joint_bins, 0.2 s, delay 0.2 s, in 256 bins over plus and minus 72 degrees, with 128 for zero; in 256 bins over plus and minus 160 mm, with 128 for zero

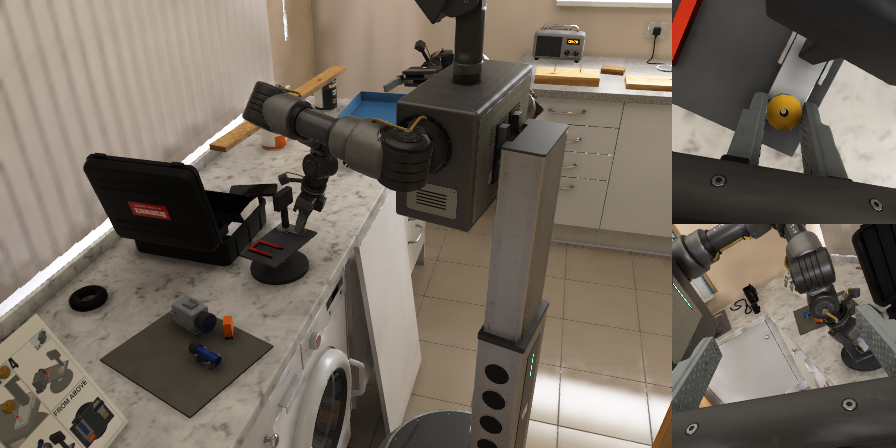R joints -2 58 35 135 -53 46 -89, 336 -276 1356, 14 99 -7, 97 -15 -17, 110. L joints 97 -5 -126 102 -63 -17 30, 501 45 1028, 34 9 -94, 25 -97 0, 27. Torso joints 924. Base. Camera -428 1258 1927, 48 -72 -51, -85 -53 -5

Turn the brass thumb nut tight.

127 128 129 128 128 128 128 255 129 136 124 130 146 131 80 51 129 128 128 128
